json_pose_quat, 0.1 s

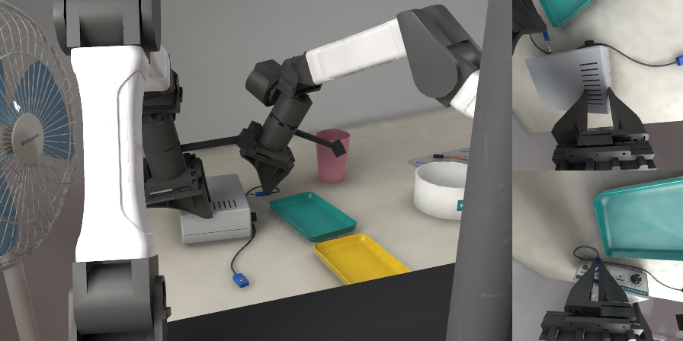R 554 2 821, 21 44 -87, -98 12 -18, 7. L 470 139 847, 24 -18 -95, -95 15 -27, 38. Camera -364 286 1257, 89 -25 -38, -28 -96 -3
{"right": {"position": [0.554, 0.002, 0.821], "rotation": [0.237, -0.655, 0.711, 0.093], "gripper": 0.007}, "left": {"position": [0.470, 0.139, 0.847], "rotation": [0.032, -0.633, 0.759, -0.149], "gripper": 0.038}}

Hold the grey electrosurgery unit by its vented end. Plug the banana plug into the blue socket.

{"right": {"position": [0.555, 0.007, 0.819], "rotation": [0.238, -0.656, 0.710, 0.094], "gripper": 0.000}, "left": {"rotation": [0.032, -0.634, 0.759, -0.148], "gripper": 0.037}}
